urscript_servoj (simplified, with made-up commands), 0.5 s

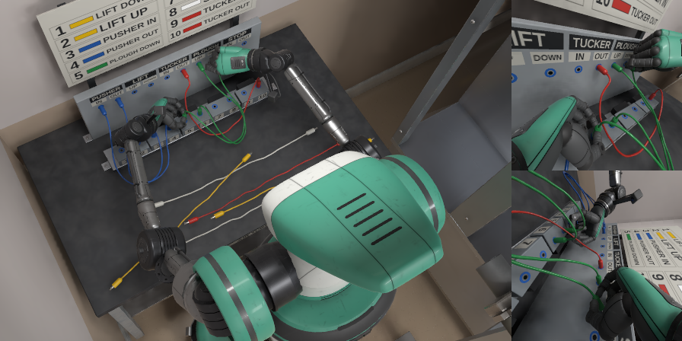R joints 35 14 -15 76 58 -51 -94, 669 -125 147, 76 3 -65, 12 98 18, 0, tips 22 36 106, 19 57 107, 7 45 62, -10 43 56, -22 42 51. L joints 43 11 -27 54 74 -59 0, 590 20 67, -29 -69 -67, -94 32 8, 2, tips 17 -35 107, 18 -58 109, 6 -45 63, -10 -43 56, -22 -42 51. Torso joints 360. Base. Camera -141 326 1492, 31 -26 -91, -51 -86 7
right: servoj([0.6161, 0.2488, -0.2554, 1.3309, 1.0191, -0.8868, -1.6359])
right: rq_move(255)
right: set_thumb([0.022, 0.036, 0.106])
right: set_index([0.019, 0.057, 0.107])
right: set_middle([0.007, 0.045, 0.062])
right: set_ring([-0.010, 0.043, 0.056])
right: set_little([-0.022, 0.042, 0.051])
left: servoj([0.7579, 0.1976, -0.4762, 0.9338, 1.2895, -1.0318, -0.0069])
left: rq_move(251)
left: set_thumb([0.017, -0.035, 0.107])
left: set_index([0.018, -0.058, 0.109])
left: set_middle([0.006, -0.045, 0.063])
left: set_ring([-0.010, -0.043, 0.056])
left: set_little([-0.022, -0.042, 0.051])
set_torso([0.360])
set_base([0.000, 0.000, 0.0000])

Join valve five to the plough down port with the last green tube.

right: servoj([0.6475, 0.2469, -0.2615, 1.2950, 1.0263, -0.9181, -1.6242])
right: set_thumb([0.022, 0.035, 0.106])
right: set_index([0.019, 0.057, 0.108])
right: set_little([-0.021, 0.042, 0.051])
left: servoj([0.7625, 0.1906, -0.4738, 0.9039, 1.2945, -1.0296, -0.0275])
left: rq_move(254)
left: set_thumb([0.018, -0.037, 0.105])
left: set_index([0.018, -0.056, 0.106])
left: set_middle([0.006, -0.043, 0.070])
left: set_ring([-0.010, -0.041, 0.062])
left: set_little([-0.021, -0.040, 0.056])
set_base([0.000, 0.000, 0.0003])
